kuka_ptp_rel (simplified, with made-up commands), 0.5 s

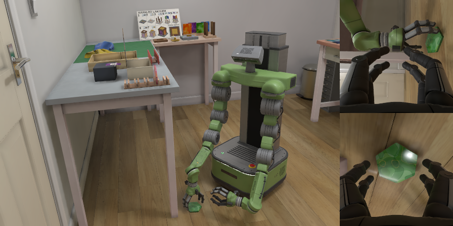R joints -16 9 28 37 154 88 0, 504 -74 36, 0 0 -100, -99 16 0, 106, tips 18 -61 146, 18 61 147, -18 61 147, -18 -61 147. L joints 19 -4 27 29 125 -108 -94, 456 63 155, 35 -94 0, 0 0 -100, 28, tips 18 22 147, 18 -22 147, -18 -22 147, -18 22 147. Torso joints 97. Base. Camera 1621 1094 1357, -59 -72 -38, -76 65 -6

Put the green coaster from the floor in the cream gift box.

R: PTP_REL {A1 0.14, A2 2.76, A3 -2.75, A4 -3.72, A5 1.81, A6 -4.72, A7 1.67}
R: GRIP(106.0)
L: PTP_REL {A1 -0.07, A2 1.37, A3 -1.27, A4 -0.94, A5 0.03, A6 0.06, A7 -0.86}
L: GRIP(28.2)
SET_torso({t1 2.6})
